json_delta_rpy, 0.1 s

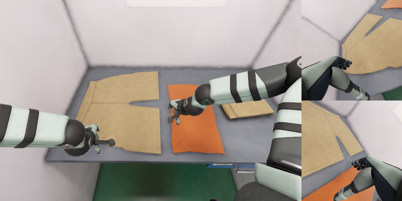R 491 -250 948, 0 0 -100, 100 0 0, 81, tips 13 -10 103, 18 89 104, 3 90 105, -11 90 102. L 458 105 961, 0 0 -100, -100 0 0, 81, tips 13 10 103, 18 -89 104, 3 -89 105, -11 -90 102. Base. Head -17 49. Camera 130 -23 1524, 63 -19 -75, -29 -96 0

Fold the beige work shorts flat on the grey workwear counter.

{"right": {"position": {"x": -2.7, "y": 5.7, "z": -0.1}, "rotation": {"roll": 0.1, "pitch": 0.0, "yaw": -0.5}, "thumb": {"thumb_x": 0.0, "thumb_y": 2.5, "thumb_z": 0.5}, "index": {"index_x": 0.0, "index_y": -2.5, "index_z": 0.5}, "middle": {"middle_x": 0.0, "middle_y": -3.0, "middle_z": 0.0}, "ring": {"ring_x": 0.0, "ring_y": -3.0, "ring_z": 0.0}}, "left": {"position": {"x": 6.1, "y": 4.0, "z": -0.2}, "rotation": {"roll": 0.1, "pitch": 0.0, "yaw": -0.5}, "thumb": {"thumb_x": 0.0, "thumb_y": -2.5, "thumb_z": 0.5}, "index": {"index_x": 0.0, "index_y": 2.5, "index_z": 0.5}, "middle": {"middle_x": 0.0, "middle_y": 3.0, "middle_z": 0.0}, "ring": {"ring_x": 0.0, "ring_y": 2.5, "ring_z": 0.0}}}
